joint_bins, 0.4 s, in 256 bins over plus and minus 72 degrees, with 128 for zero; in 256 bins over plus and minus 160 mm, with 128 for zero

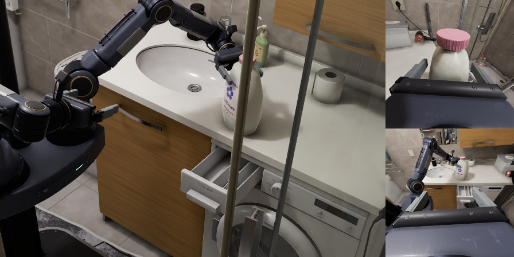R joints -13 9 -10 90 52 90 83, 392 -66 416, -13 94 -33, 99 14 -1, 110. L joints 48 34 -29 74 82 91 55, 445 585 198, 86 -43 -26, -45 -89 0, 110. Torso joints 541. Camera 1236 -885 1219, -45 66 -60, 81 59 5

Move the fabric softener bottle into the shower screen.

128 128 128 128 128 128 128 255 128 128 128 128 128 128 128 159 128
